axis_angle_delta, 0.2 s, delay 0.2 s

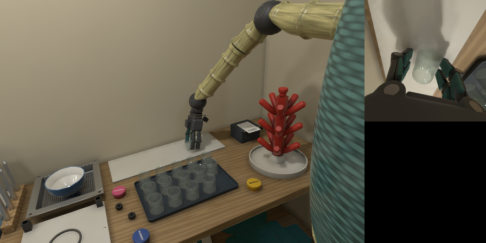R 878 -298 41, 8 19 -98, -92 40 0, 66. Camera 72 430 673, 70 -58 -42, -67 -74 -9

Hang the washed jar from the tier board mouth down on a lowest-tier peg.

position: -0.2 -0.6 0.0; rotation: 0.92 -0.40 0.00 15.4
